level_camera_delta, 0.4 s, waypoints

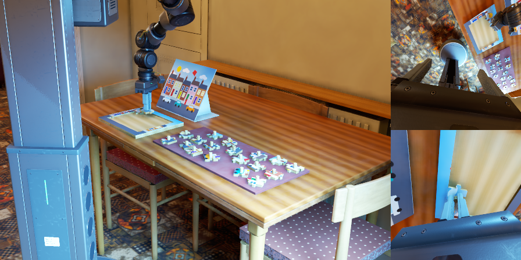R -201 597 1916, 1 100 0, -43 0 -90, 10. L -440 163 1730, 0 100 0, 100 0 -5, 110. Base. Camera 1420, 0 34 94, 100 -1 0

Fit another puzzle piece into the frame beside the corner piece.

R500503500500500500490 L500500500 B500500500
